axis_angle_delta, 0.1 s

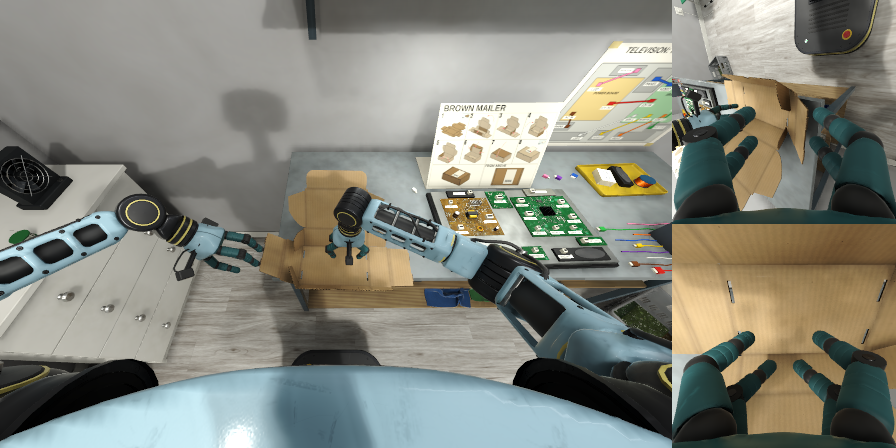R 432 -31 67, 5 3 -100, 2 100 3, 59, tips 19 -38 131, 19 37 131, -19 18 131, -19 -17 131. L 355 219 168, -4 -60 -80, 2 80 -60, 59, tips 18 38 131, 19 -38 131, -19 -38 131, -19 38 131. Base. Head 0 56. Camera 123 2 669, 56 0 -83, 0 -100 0

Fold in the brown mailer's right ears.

right position: -0.7 -2.8 3.7; rotation: 0.94 0.33 0.00 4.7; gripper: 5.8; thumb: 0.0 0.0 0.0; index: 0.0 0.0 0.0; middle: 0.0 -0.5 0.0; ring: 0.0 0.6 0.0
left position: 2.6 -4.7 0.0; rotation: 1.00 -0.06 0.06 16.5; gripper: 5.9; index: 0.0 0.0 0.0; ring: 0.0 -0.1 0.0
base: 0.0 0.0 0.0
head: -0.2 -0.1
